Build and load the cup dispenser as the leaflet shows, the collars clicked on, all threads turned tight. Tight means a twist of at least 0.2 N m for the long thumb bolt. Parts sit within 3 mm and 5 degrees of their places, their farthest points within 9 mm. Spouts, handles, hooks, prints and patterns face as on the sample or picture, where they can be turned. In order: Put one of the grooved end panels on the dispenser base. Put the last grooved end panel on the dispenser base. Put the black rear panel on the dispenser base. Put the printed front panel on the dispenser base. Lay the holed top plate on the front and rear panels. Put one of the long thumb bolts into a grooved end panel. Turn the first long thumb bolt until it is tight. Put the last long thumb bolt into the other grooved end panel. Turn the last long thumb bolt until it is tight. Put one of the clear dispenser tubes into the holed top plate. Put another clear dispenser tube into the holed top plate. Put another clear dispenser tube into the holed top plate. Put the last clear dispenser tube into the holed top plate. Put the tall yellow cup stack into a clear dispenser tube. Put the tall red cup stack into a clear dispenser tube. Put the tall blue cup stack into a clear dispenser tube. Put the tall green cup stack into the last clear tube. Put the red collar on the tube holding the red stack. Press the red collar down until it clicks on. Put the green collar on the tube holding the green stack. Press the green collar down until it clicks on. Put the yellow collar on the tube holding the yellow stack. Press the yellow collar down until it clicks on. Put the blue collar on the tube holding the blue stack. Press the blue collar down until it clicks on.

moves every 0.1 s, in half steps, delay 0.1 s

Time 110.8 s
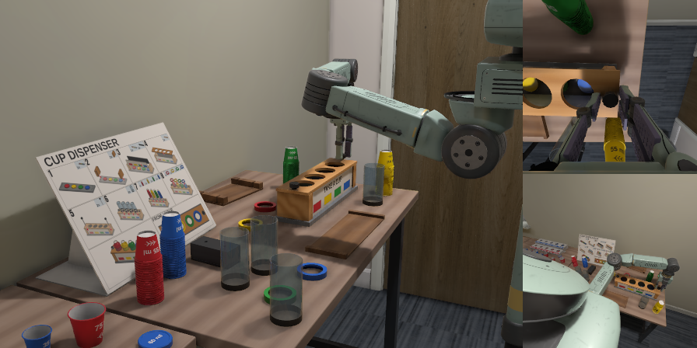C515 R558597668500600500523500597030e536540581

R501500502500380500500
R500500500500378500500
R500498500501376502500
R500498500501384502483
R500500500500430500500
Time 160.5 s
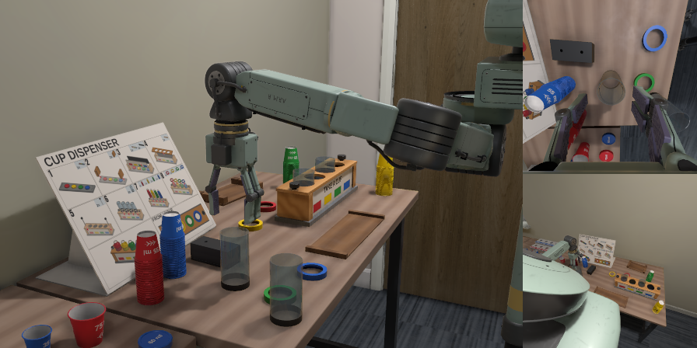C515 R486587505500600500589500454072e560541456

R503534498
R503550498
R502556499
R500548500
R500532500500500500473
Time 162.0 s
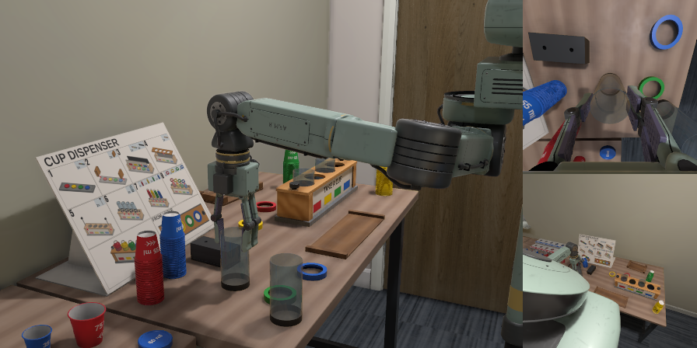C515 R487601505500600500589500454054e561547454

R503468508
R514456537
R528452569
R538454596497500500500
R545458608497500500500
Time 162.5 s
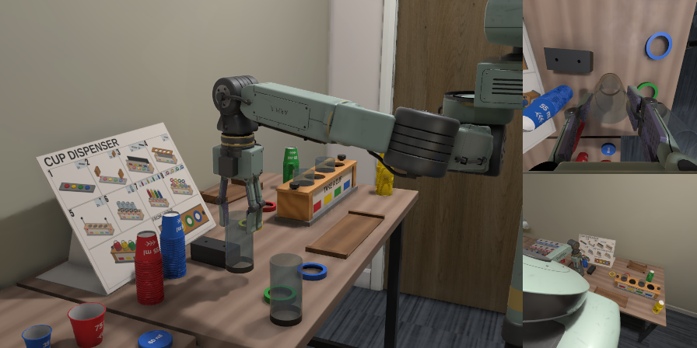C515 R491591514499600500589500454054e558541457

R547460614497500500500
R546460613498500501500
R547460614
R546462613500500500500
R546462613498500501500
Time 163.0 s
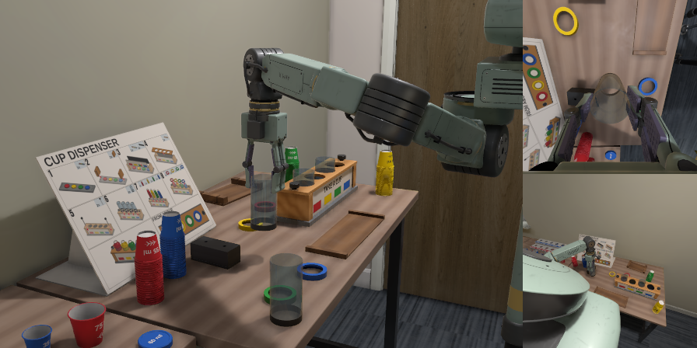C515 R503581545499600497589500455054e547530471

R546460613
R546462613498500501500e449480582
R544462611e446490589
R547462614500500500500
R544460611498500501500e461482603
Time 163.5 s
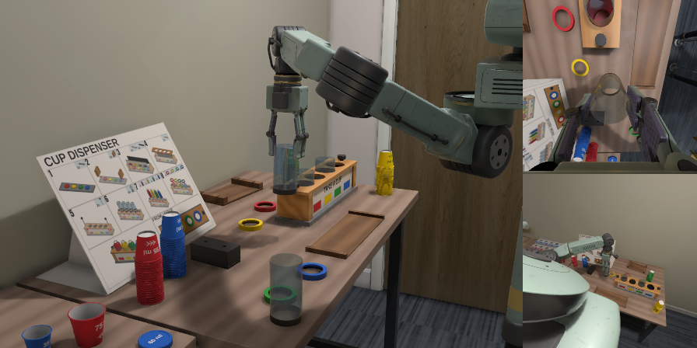C515 R515570575498600495589500455054e535522494

R544460611e462492610
R544462611498500501500e474484613
R547462614498500501500e489472617
R547464614e488492623
R544486611498500501500e490508622
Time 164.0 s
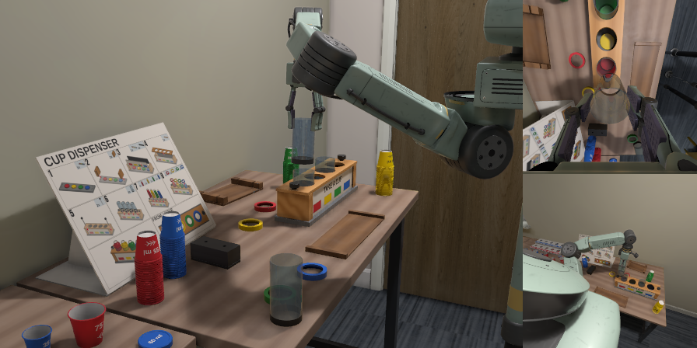C515 R528560605497600492589499455054e528518525

R540514602
R530548572
R515572534501500502500
R502572509
R498552501
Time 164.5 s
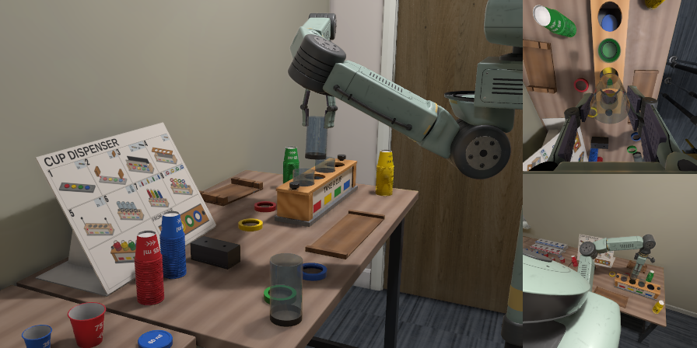C515 R535569624496599491589500455054e527523541

R499532498
R499520498
R499510498
hold
hold
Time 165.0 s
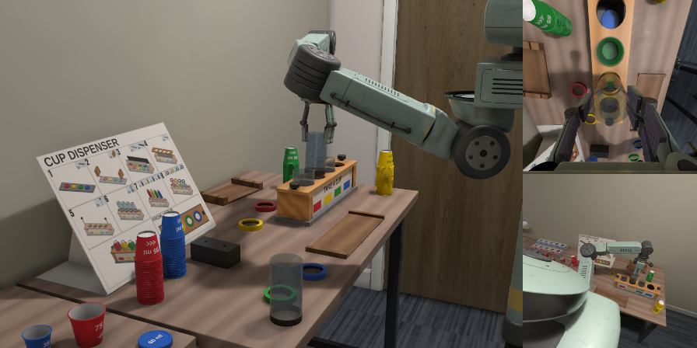C515 R535576624496600491589500455054e525526540

hold
R500504500
R498508501
R497510500501500502500
R500508500
R502506503
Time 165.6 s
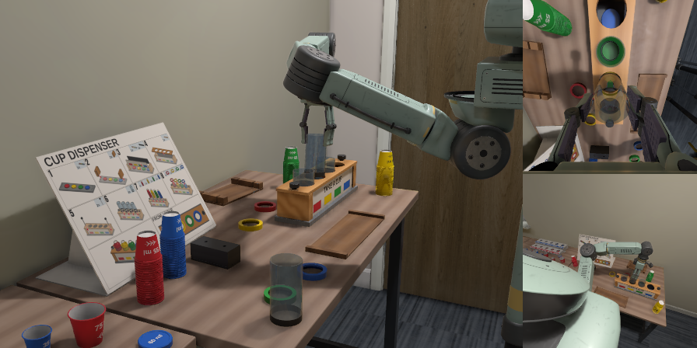C515 R535577624495600492589501455054e525526540

R505504506
R502502503
R499502498503500498500
R496504495506500495500
R497508492508500497500
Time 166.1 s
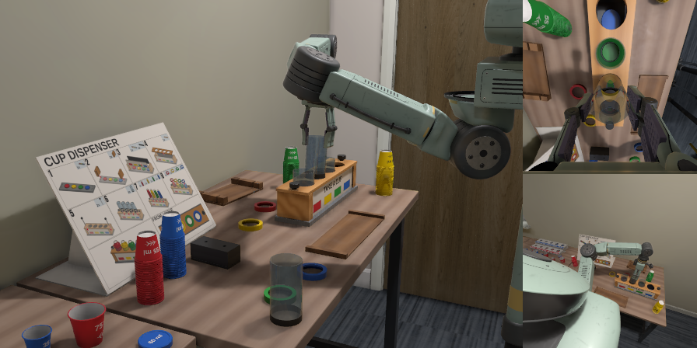C515 R535578624496600493589500455054e524527539

R497508492508500497500
R497506492505500496500
R498502497503500498500
hold
R500500500
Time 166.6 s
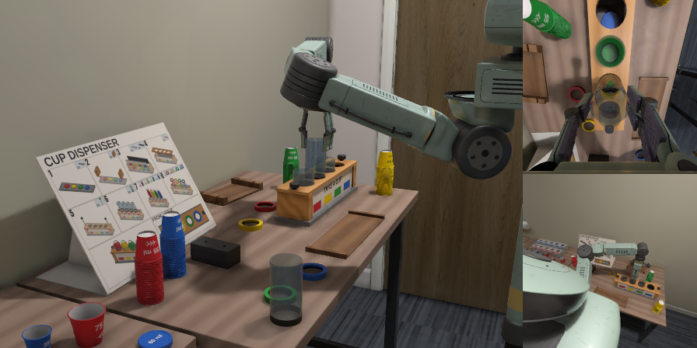C515 R535580623499600498589500455054e523529535

hold
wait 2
R499510498502500499500
R498524497503500498500
R498548497503500498500
R499566498
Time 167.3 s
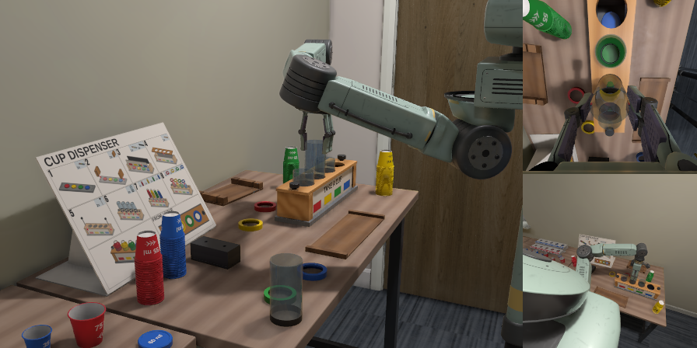C515 R534583622499600500589500455054e522532533

R500564500
R500548500
R500532500
R502522499
hold
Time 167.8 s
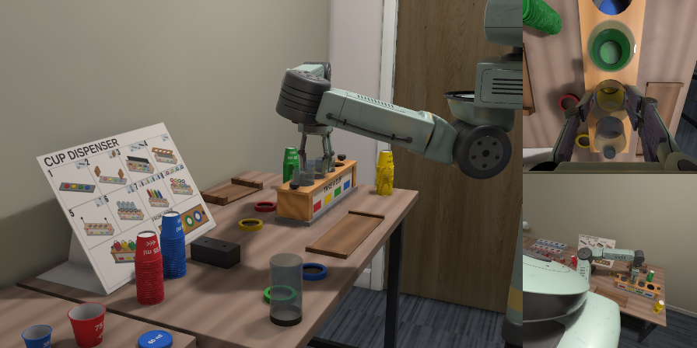C515 R534597622500600500589500455054e520538533

R500502500
hold
hold
R500502500500500500510
R500502500500500500509
hold
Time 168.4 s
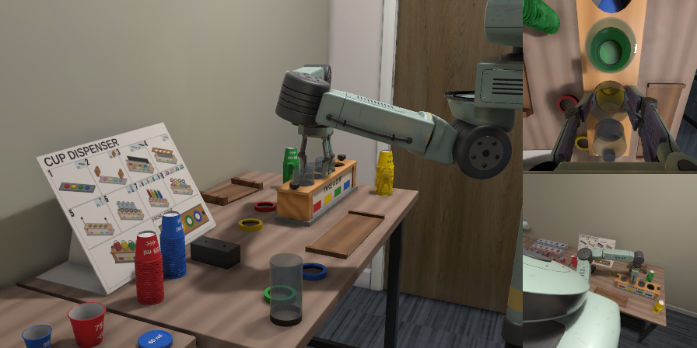C515 R534597622500600500589500455058e520538533

hold
hold
hold
R500484500
R499466498500500500508
R497444485
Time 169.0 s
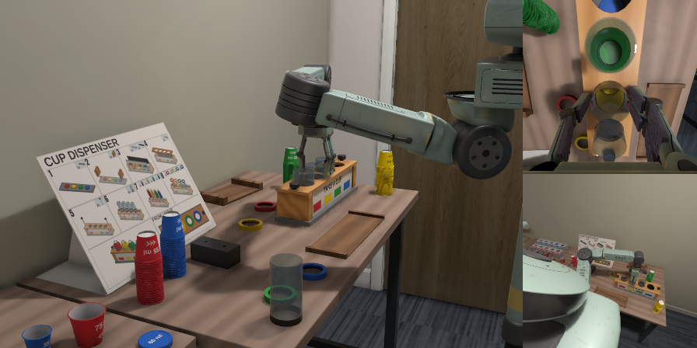C515 R534595622500600500589500455064e521536533

R495432466
R488454427
R482486391
R479502374
R481504373
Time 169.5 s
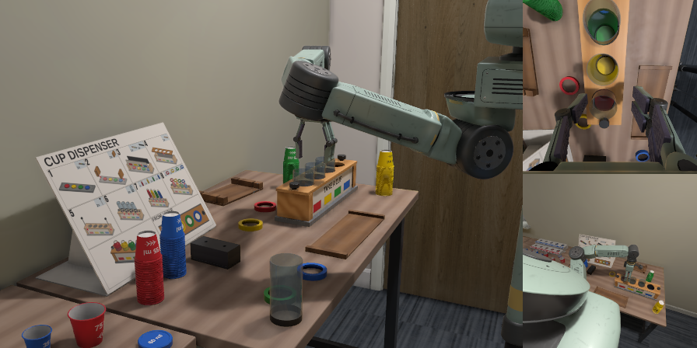C515 R531585605499600501589501455072e524533511

R480504371
R480504371
R480506371
R481506373
R479504374e578510390
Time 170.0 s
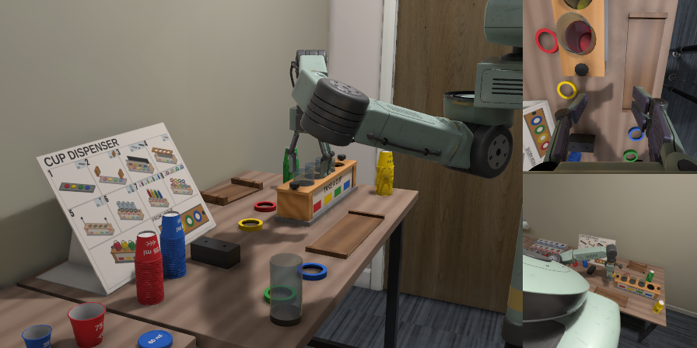C515 R526586571500600501589501455072e536540478

R479504369e592502395
R479504374e591510408
R481504373e603498417
R479504374e601498431
R479502374e595506443
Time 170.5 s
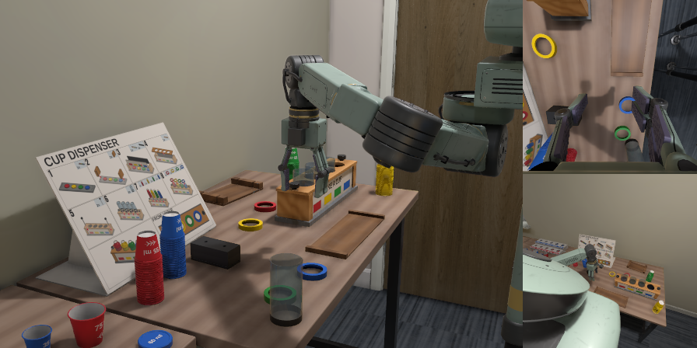C515 R521587536500600501589501455072e563541454

R479504374e597494453
R480504371e592496463
R479502374e575512470
R478504372e571502478
R479504377e563484488
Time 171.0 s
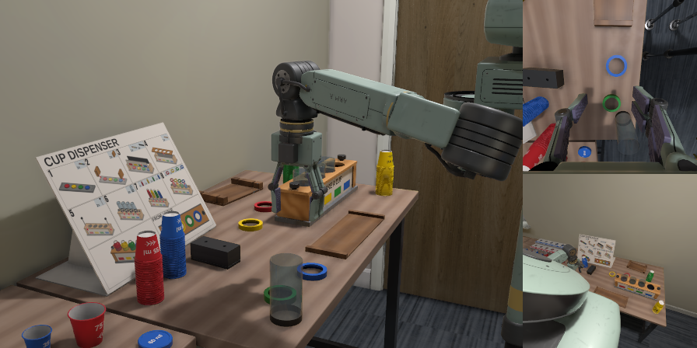C515 R515587502500600501589500455072e585542444

R481504380e553490491
R484502400e530506493
R484502415
R490502443
R495502466
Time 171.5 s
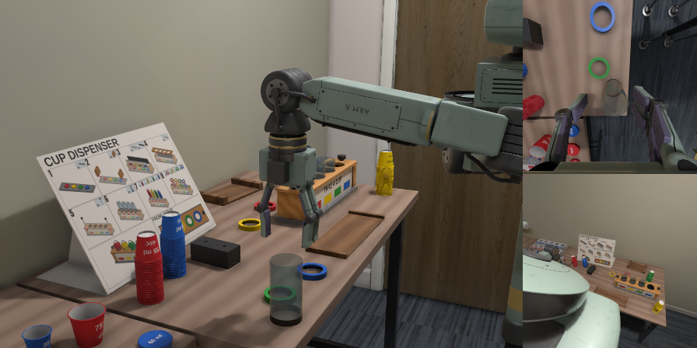C515 R511588475500600501589500455072e594543442

R497500485
R498500497
hold
hold
R503514500
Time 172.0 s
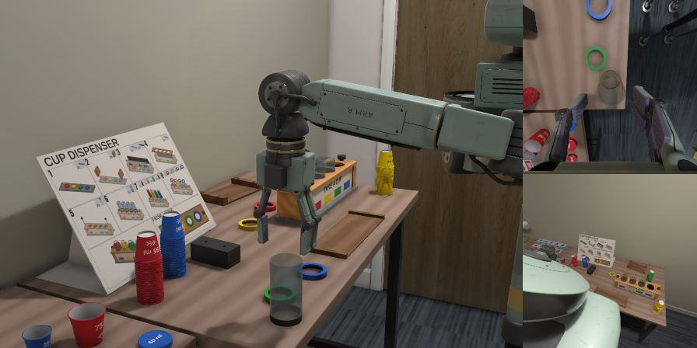C515 R510588472500600500589500455072e594543442

R503530500
R502546499
R500552500
R500542500
R500530500500502500473
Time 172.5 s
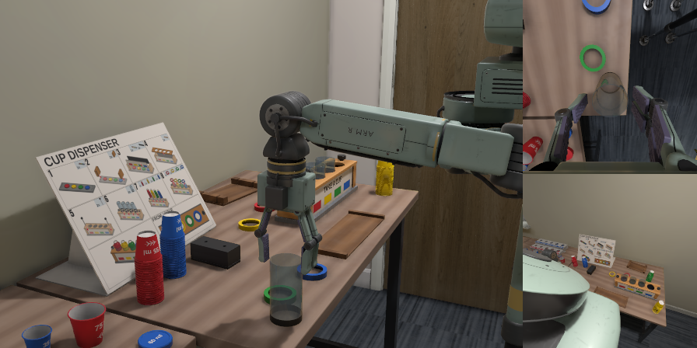C515 R511599472500600500589500455072e595548441

R500514500
hold
hold
hold
hold
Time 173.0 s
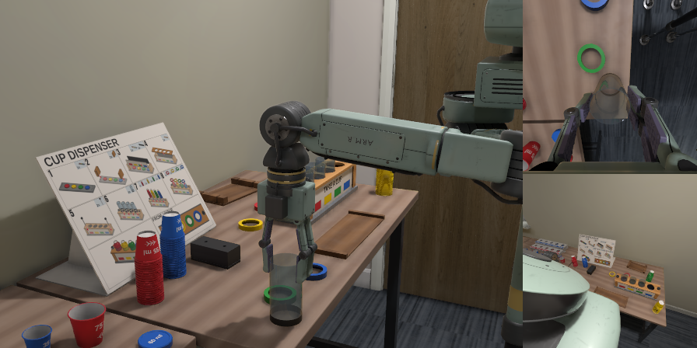C515 R511601472500600500589500454055e595549441

hold
hold
hold
hold
R500482500
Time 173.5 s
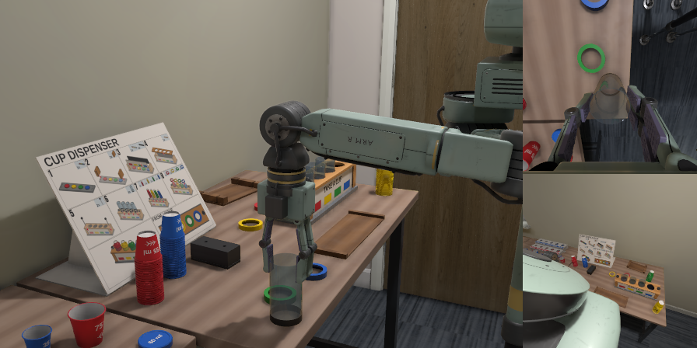C515 R511601472500600500589500454054e595549441

R503466508
R510458545
R518458586
R523460612498500501500
R528464626
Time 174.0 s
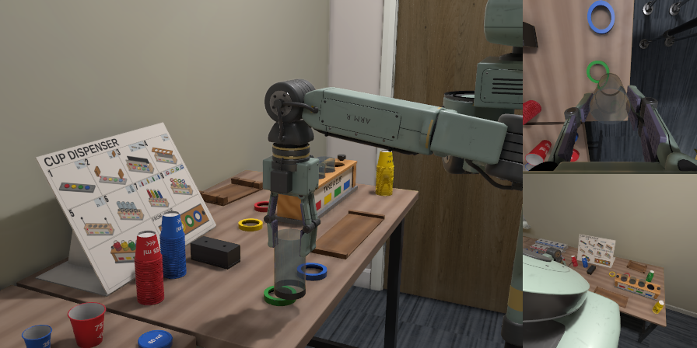C515 R514591487499600499589500454054e592542443

R529468628500500500500
R529470630500500500500
R529470630500500500500
R530468632500500500500e432444545
R529468630500500500500e422452552
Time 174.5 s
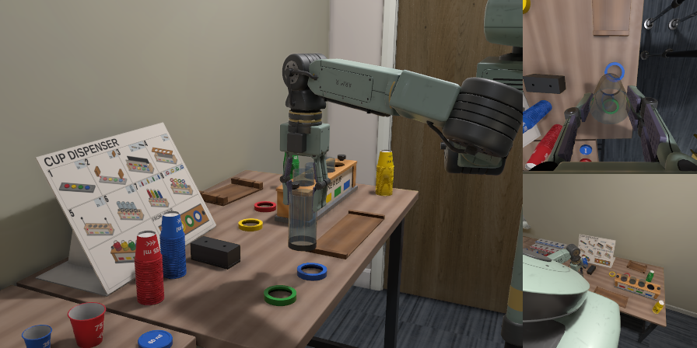C515 R522582521499600497589500454054e577530451

R529468630500500500500e405476557
R529468630500500500500e397486566
R529468630e395486580
R529468630500500500500e400482593
R529468630e404486605
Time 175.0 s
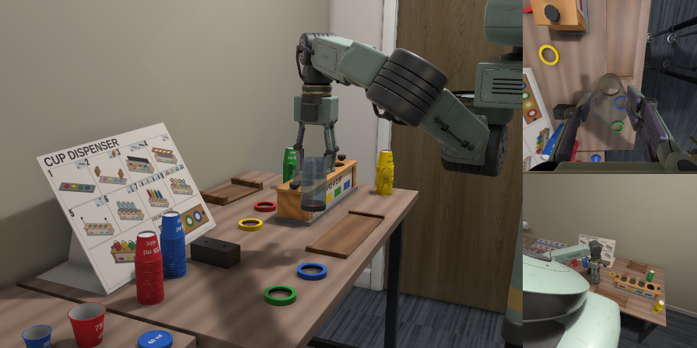C515 R530574555498600496589500454054e551524471

R529468630498500501500e405496617
R527468629e421490625
R527470629e433494631
R530468632501500502500e447490638
R529468630500500503500e463490639
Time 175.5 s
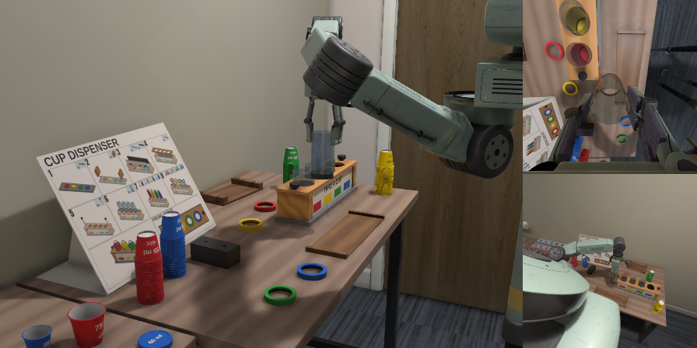C515 R537565590498600494589499454054e531521505

R529468628e474496643
R529468630e490490642
R527470629500500500500e508480636
R528468626
R526468627500500503500
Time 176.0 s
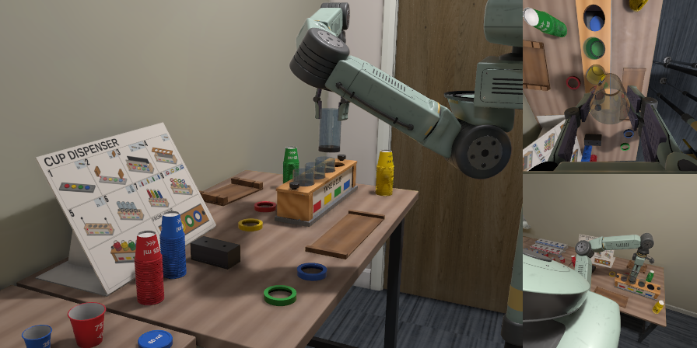C515 R545557624498600492589499455054e530517542

R526470630
R527480624
R524516611
R517558591
R507586554501500502500
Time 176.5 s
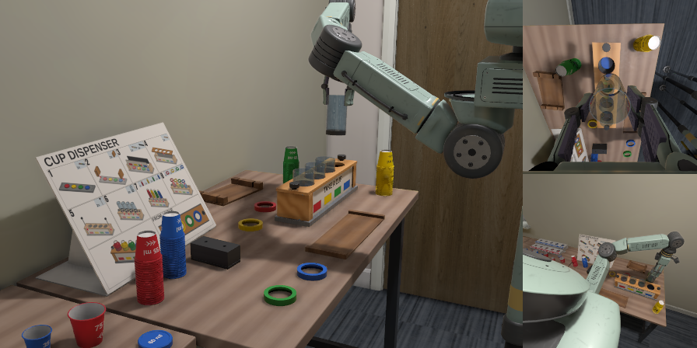C515 R552558655496600491589499455054e541519573

R500592520
R497572502
R496550498
R497532500
R499518498
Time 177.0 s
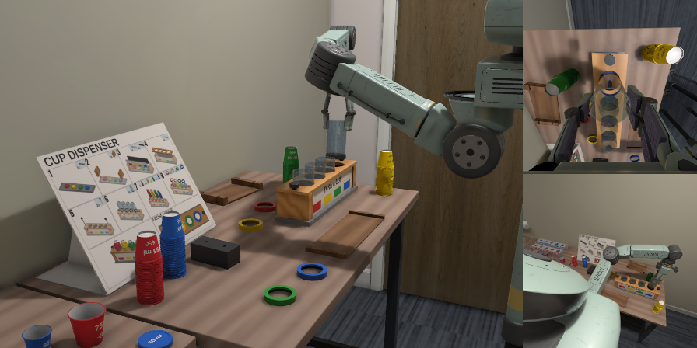C515 R553575657496600491589500455054e538526575

R500508500
hold
hold
hold
R499506498
R496512498500500503500
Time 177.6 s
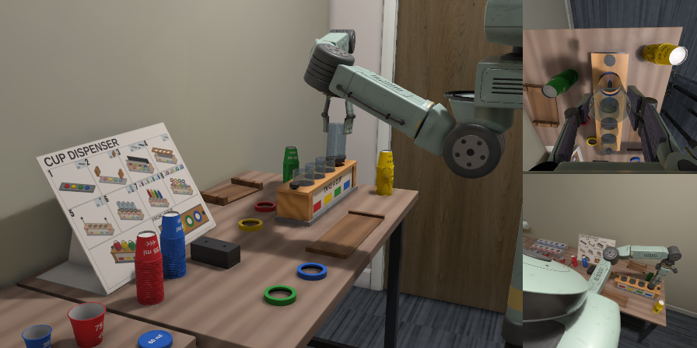C515 R553576657496600492589500455054e537527575

R496514498
R500510500
R502504503
R505502506
R504502505502500499500
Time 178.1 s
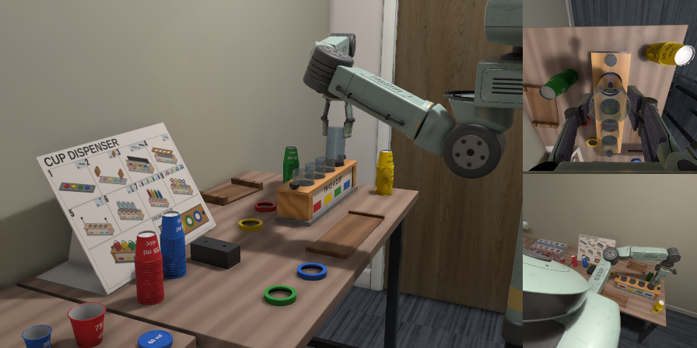C515 R552578658495599491589501455054e537527575

R500504500503500498500
R496504495505500496500
R497506492508500497500
R496506491508500497500
R497506492505500496500
